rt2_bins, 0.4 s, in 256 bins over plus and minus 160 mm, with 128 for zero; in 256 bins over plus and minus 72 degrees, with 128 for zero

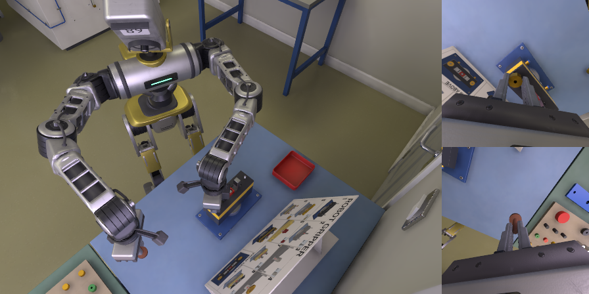R 588 -245 193, 0 0 -100, 90 -44 0, 11. L 541 -5 135, 0 0 -100, -85 53 0, 27. Base. Camera 887 -154 965, -52 26 -81, 44 90 0

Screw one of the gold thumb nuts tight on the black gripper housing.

0 128 128 128 128 128 128 241 128 128 128 128 128 38 223 128 128 128
